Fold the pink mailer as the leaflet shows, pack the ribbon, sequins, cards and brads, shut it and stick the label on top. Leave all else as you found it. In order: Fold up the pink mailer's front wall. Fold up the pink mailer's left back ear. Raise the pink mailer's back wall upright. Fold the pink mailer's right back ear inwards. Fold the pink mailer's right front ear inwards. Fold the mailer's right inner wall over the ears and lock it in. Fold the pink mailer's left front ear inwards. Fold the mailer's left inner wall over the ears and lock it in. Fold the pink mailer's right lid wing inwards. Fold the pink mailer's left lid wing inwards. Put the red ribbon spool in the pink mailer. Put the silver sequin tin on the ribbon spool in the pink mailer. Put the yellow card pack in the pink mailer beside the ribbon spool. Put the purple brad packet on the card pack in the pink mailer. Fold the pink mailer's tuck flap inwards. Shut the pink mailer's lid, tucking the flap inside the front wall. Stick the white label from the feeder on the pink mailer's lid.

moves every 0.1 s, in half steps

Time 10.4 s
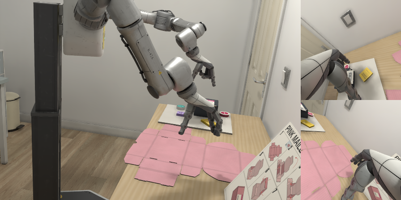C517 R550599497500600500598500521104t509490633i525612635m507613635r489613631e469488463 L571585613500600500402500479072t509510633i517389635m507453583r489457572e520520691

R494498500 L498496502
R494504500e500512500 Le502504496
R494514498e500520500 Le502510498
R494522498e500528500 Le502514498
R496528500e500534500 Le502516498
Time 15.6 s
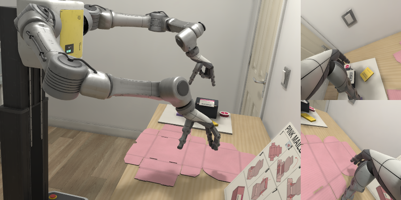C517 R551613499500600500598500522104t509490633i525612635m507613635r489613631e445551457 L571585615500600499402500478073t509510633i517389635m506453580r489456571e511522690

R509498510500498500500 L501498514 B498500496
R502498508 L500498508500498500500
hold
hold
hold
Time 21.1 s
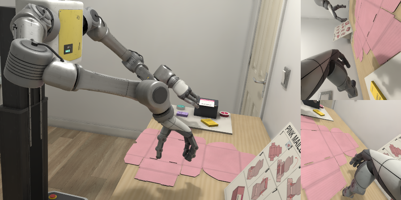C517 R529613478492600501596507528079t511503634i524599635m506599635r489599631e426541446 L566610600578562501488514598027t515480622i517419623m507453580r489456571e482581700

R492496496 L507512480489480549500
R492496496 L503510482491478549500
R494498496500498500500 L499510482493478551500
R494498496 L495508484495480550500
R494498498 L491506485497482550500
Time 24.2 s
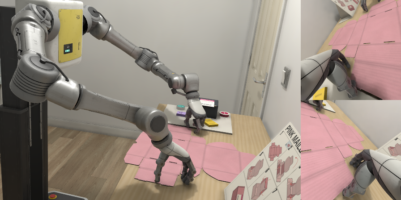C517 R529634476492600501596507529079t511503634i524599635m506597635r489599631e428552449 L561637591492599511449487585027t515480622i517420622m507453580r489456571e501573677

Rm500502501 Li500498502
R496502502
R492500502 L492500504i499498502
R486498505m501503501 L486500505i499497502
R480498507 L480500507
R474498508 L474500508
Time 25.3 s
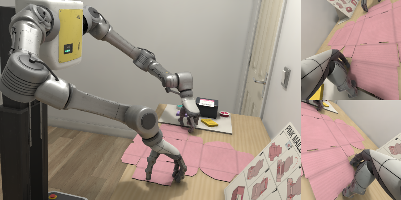C517 R522633478492600500596507529080t511503634i524599635m507600635r489599631e422551447 L554636593493599511449487585028t515480622i516417624m507453580r489456571e497575683

Ri501499501
Li500501500
Rm500498500
R498496504t500498500i500502500m500501500r500503500 L494496502
R503472518498492500500t499494500i500506500m500506500r500506500 L488470497498500500500i500501501
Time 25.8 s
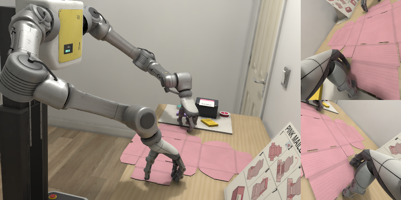C517 R521633478492600501595508529082t511502634i525600636m507599635r489601631e421551447 L553636592492599511449487585028t515480622i516418624m507453580r489456571e497575683

R510448535498480498500t499491500i500511500m500510500r500509500 L477442489494502496500i500501500
R511452553498470494500t498490499i500511499m500511500r500509500 L455446477486504493500
R508476564496464492500t499493499m500508500r500508500 L430472468481506491500
R506492570495462490500r500504500 L418490461477506489500
R506494570497462490500 L415494457477506489500
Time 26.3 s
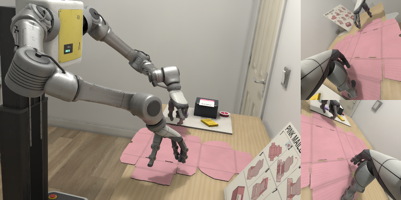C517 R524625492499600496583503555104t509490633i525613635m507612636r489613631e426547447 L538627584500600497452503588027t515480622i517419624m507453580r489456571e492579688

R506496570498462492500 L415496457477508489500
R506498570498462492500 L415496457477508489500
R506496568498462492500 L417496459477506489500
R506496568498462492500e543496517 L417496459477506489500
R506494568495462490500 L415496459477506487500
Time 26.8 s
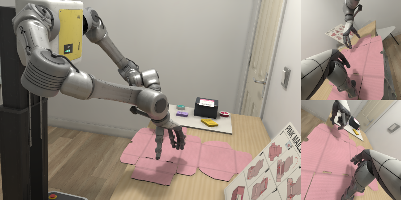C517 R527625510508599494560500580104t509490633i525613635m507612636r489613631e435548451 L517625572510597477459525588027t515480622i517419624m507453580r489456571e477594689

R506496570495460490500 L415498457477508487500
R506496570498460492500 L415498457477508489500
R506500568498462492500 L419500459477506489500
R506522560498468492500 L423512461477506489500
R503544546498474494500 L434532466481506491500
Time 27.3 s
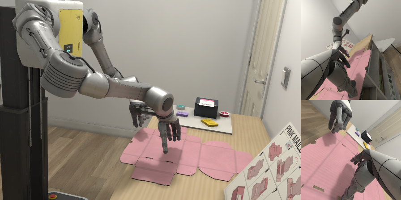C517 R529628526518598495530499595104t509490633i525613635m507612636r489613631e445549457 L497627560517589458467546583027t515480622i517419624m507453580r489456571e456609684

R502546528 L461560478488504495500
R499538510500494498500 L487574491
R498532502 L500554498
R498528500500500500500
R498526500
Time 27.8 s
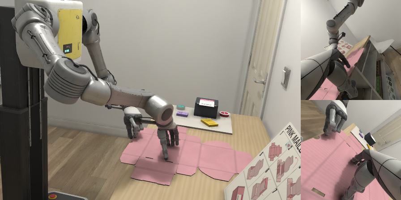C517 R529635529520598498525497597104t509489633i525613635m507612635r489613631e447555460 L494638558518587454469549581027t515480622i517419624m507453580r489456571e446613682

Rm499501501
hold
Ri501500500m500502501
Rt500502501
Rm500503501
L502500502
Rt500503501m499504501 L504500502
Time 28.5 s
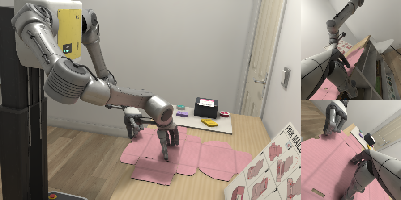C517 R529635529520598498525497597104t509488633i525612635m507611635r489613631e447555460 L494638558518587454469549581027t515480622i517419624m507453580r489456571e446613682

hold
hold
hold
Rt500503501m499505501 L514500495
Rt500504501 L528500492500498500500
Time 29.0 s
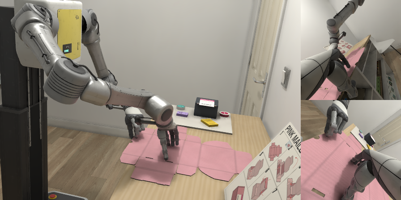C517 R529635529521598498525496597104t509489633i525613635m507611635r489613631e447555460 L496638557518587454469549581027t515480622i517419624m507453580r489456571e447613682

L534500492
Rm499506501 L530496494500498500500
L522486497504492504500
L514476497508486508500
Rt501504501 L512474497510486507500
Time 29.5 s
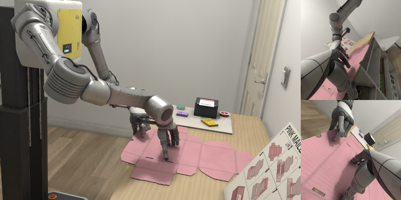C517 R530635529521598498525497597104t509489633i524613635m506613635r489613631e447555460 L501636556518589459461545580030t514483622i517419624m507453580r489456571e450613677

L512478499510486507500t501496500
Rt501505501 L512478499510486507500
L512478499511484509500t501495500
Rt501505502i501499500m500504501 L512476497511484509500t501495500
Rt501506502 L514476497513484509500t501494500
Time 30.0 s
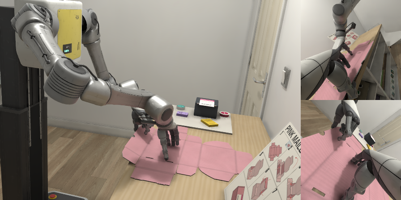C517 R530635529521598498525497597104t509489633i525613634m506613635r489613631e447555460 L504631556516594469447534577030t514482623i517419624m507453580r489456571e450615670

L518476499512482507500
Ri502498501m501504501 L518476499512482507500t501493499
L520478499511482509500
L524478497511482509500
Rt501506501 L526480498510482507500t501494498
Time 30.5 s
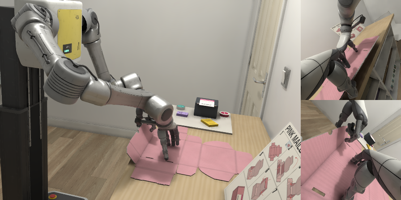C517 R530635529521598498526497597104t509489633i525613635m506613635r489613631e447555460 L509627556513597481433523570028t514481623i517419624m507453580r489456571e453616660

L528480498510480507500t501493498e540486466
L538480496511476509500e560476466
Rt501507502 L552480495513472509500e572468464
Rt501506502i500498501 L558486493510474507500e572466468
Rt501505501 L560494492506478506500e567464480
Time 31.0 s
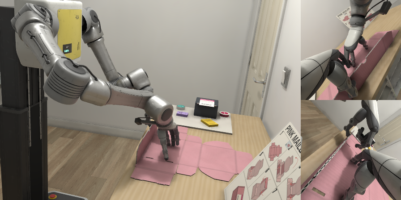C517 R530635529521598498526497597104t509489633i525613635m506613636r489613631e447555460 L518624555509599491419512557027t515479622i517419624m507453580r489456571e467610651

L558504495504480504500e557466487
Rm501503500 L554512497502482504500e539476484
L548524497502484504500t501495499e521486481
L542530497502486502500e519486487
L528522498e516488495
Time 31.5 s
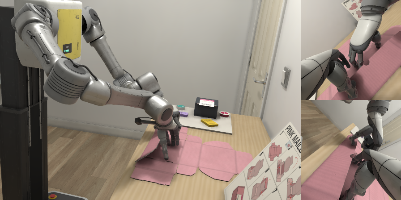C517 R530635529521598498526497597104t509489632i525612635m506613635r489613631e447555460 L530628553506600495410508544030t514482621i517419624m507453580r489456571e476604647

Lt501494500
Rm501502501 Lt501491501
Lt502490501
L506510506t502489501
L489496509498508498500t502488501
L471480510498514496500t502487501
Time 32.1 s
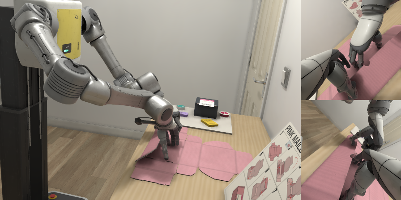C517 R530635529521598498525497597104t509489632i525612635m506613635r489613631e448555461 L530627553506600495411507545028t515481622i517419624m507453580r489456571e477604648

L457474511496518494500
Rm501502501 L448474509496520494500
L448480509496518496500t500498500
L452482509498516498500t500501501
Rm501501500 L458484509496516496500t500503500
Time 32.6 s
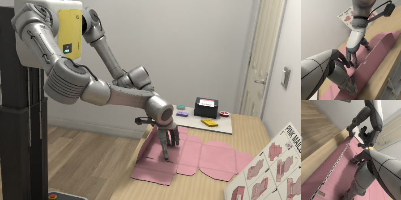C517 R530635529521598498526497597104t509489632i525612635m506613635r489613631e447555460 L518621555509599491419513557020t516473623i517419624m507453580r489456571e474606655

L464484508496514496500t499503500e498500526
Rm501501501 L468480506496512496500t499504500
L480474507496512498500t499504500
L523472511498518500500t499504500
L569474516502526502500
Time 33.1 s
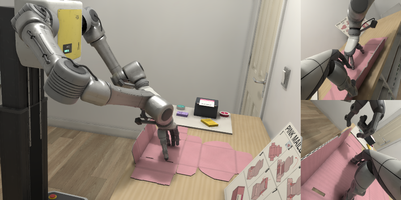C517 R530635529521598498526497597104t509489632i525612635m506613635r489613631e447555460 L513615557511599487427517567026t515479623i517419624m507453580r489456571e475604661

L591486521502532504500
L590498525500536504500
L580510527496536502500
Rm501500501 L574514528494534502500
L572518528494534502500
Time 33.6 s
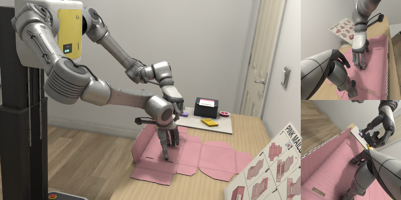C517 R530635529521598498526497597104t509489632i525612635m506613635r489613631e447555460 L532615561505599485448515584027t515480623i517419624m507453580r489456571e490589672

L572520528494534502500
L572524528494534502500
L570524526494534502500
L568528526494534500500
L566536524492534498500
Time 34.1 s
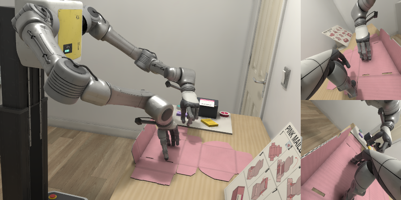C517 R530635529521598498526497597104t509489632i525612635m506613635r489613631e447555460 L552622568497598480479519596027t515480623i517419624m507453580r489456571e501574675

L561546520490534497500
L551550515490532497500
L531534508494520496500
hold
L500502502
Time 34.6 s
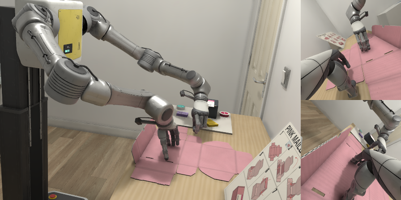C517 R530635529520598498526497597104t509489632i525612635m507613635r489613631e447555460 L562631571495597475500526597027t515480623i517419624m507453580r489456571e505572666

hold
hold
Ri500499500
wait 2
L498502500
hold
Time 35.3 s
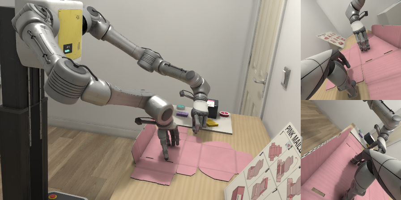C517 R530635529521598498526497597104t509489632i525611635m506613635r489613631e447555460 L562631571495597475500525597027t515480623i517419624m507453580r489456571e504572666

hold
Ri500501499
L502506502
Ri501501499 L506516502500502500500
L506524500
L502522498
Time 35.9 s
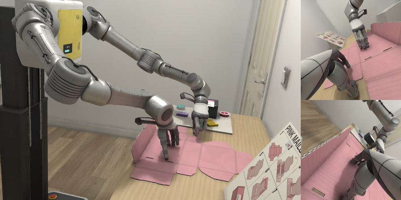C517 R530635529520598498526497597104t509489632i525611635m506613635r489613631e447555460 L563634571495597475501525597027t515480623i517419624m507453580r489456571e504573663

Ri501502499m501500502 L500514496
Ri501503498 L497506490
L497502486
Ri501504498 L495500486
Ri501505498m501500501 L497500490
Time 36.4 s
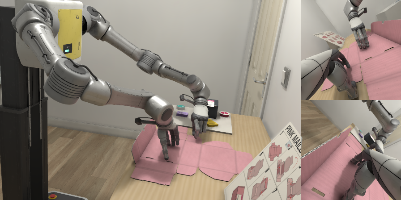C517 R530634529521598498525497597104t509489632i525612635m506613636r489613631e447555460 L562635568495597475501525597030t514483623i517419624m507453580r489456571e504574661

hold
Ri501506497 L500498498t501496499
L500492498t501495499
Ri501507497 L498482498t501494499
L498472494t501493499
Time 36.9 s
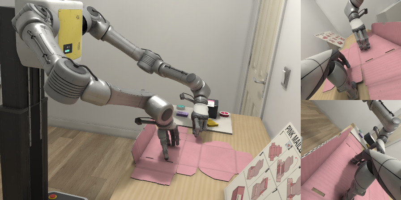C517 R530635529521598498526497597104t509489632i525613635m507613635r489613631e447555460 L562633568495597475501525597031t514483622i517419624m507453580r489456571e504573662

Ri501507497m501500501 L497466490
L495462482t501492499
L494462474
L492464466t502491500
Ri500506497 L489470459t502490500
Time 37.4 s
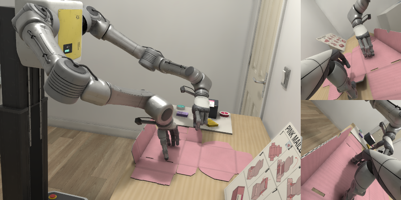C517 R530635529521598498525497597104t509489632i525615634m506613635r489613631e447555460 L561623563495597476501524597030t514483622i517419624m507453580r489456571e506570662

L487478453
L487490447t502490500e508494465
L487506445498500502500e504500460
Ri501504498 L489518449t500499502e499506456
Ri501504498 L489526455t499505503
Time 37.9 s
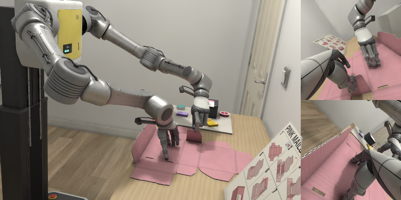C517 R530635529521598497525497597104t509489632i525616633m506613635r489613631e447555460 L558622550494597476501525597018t516470621i517419624m507453580r489456571e508568654

L489530459t498509503
L489528457t499507502
Ri501503498 L492528462t499505501
L492532468t499504500
Ri500503498 L495528480
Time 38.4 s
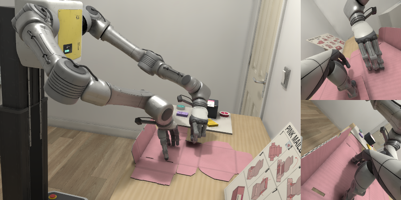C517 R530635529521598497526497597104t509489632i525616634m506613635r489613631e447555460 L555629540494597475501525597028t515481623i517419624m507453580r489456571e506571643

hold
Ri500503498m501499502 L500504500
hold
hold
Ri501503498 Lt500500499
L500490508t500499499
